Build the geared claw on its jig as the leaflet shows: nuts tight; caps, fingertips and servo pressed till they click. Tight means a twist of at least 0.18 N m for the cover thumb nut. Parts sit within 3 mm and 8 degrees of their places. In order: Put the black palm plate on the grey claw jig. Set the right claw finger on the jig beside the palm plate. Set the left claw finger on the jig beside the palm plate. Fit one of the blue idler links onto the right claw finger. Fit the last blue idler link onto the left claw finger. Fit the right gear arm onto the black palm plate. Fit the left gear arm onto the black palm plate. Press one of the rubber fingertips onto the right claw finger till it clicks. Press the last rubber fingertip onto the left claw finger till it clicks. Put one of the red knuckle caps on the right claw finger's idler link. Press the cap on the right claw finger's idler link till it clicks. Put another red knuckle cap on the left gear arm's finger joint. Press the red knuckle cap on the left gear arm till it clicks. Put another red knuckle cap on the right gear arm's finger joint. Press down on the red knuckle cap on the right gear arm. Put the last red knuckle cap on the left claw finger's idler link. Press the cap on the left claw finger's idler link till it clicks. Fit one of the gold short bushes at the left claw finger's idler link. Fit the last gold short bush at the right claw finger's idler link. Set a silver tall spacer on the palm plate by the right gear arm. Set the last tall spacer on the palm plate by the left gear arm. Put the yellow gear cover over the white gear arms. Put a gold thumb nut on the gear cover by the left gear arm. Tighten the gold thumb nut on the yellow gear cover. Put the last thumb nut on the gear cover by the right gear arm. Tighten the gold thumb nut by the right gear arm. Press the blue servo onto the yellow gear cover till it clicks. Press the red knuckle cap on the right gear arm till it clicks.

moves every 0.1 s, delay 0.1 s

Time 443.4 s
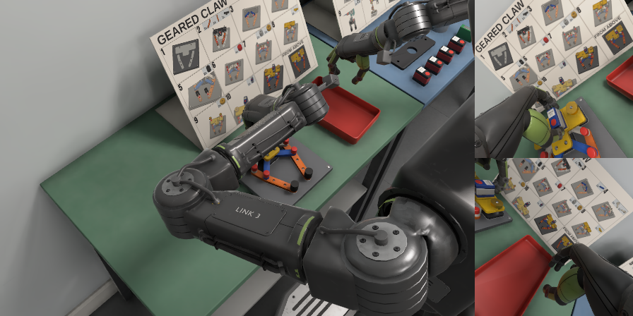C555 R563710456500600500413500549035t515522624i524572625m506572625r490540566l479539559e656634448 L512710413498600504570504429034t514478624i523429625m506429625r490457556l478458550e477664337

hold
L500500499
L500502499
L500503498
L500504498
L500504498
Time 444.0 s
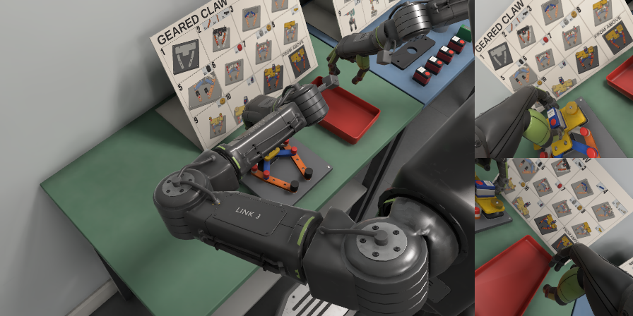C555 R563710456500600500413500549035t515522624i524572625m506572625r490540566l479539559e656634448 L511711413498600504570504429034t514478624i523429625m506429625r490457556l478458550e477664337

L500505498
hold
hold
L500503498
L500500498
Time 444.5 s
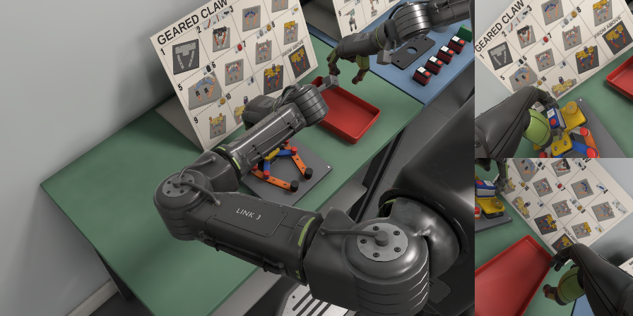C555 R563710456500600500413500549035t515522624i524572625m506572625r490540566l479539559e656634448 L511711413498600504570504429034t514478624i523429625m506429625r490457556l478458550e477664337

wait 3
Lt502485497i499508498m500507498
Lt500501500i500501500m500501500
Lt500502500i500498500m500498500
Lt500504500i500496500m500496500
